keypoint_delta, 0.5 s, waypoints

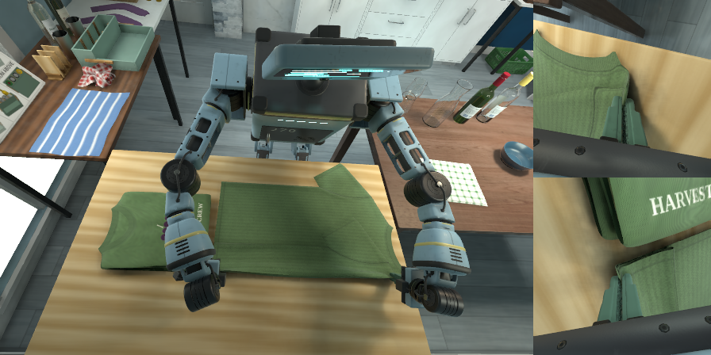R -98 864 154, 2 91 41, 2 -42 91, 3. L 523 864 142, 0 91 42, -3 42 -91, 4. Base. Camera 890, 7 85 52, 100 -9 0

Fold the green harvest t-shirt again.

R500497499499513471500486529 L500498498500512473502486529 B500500500
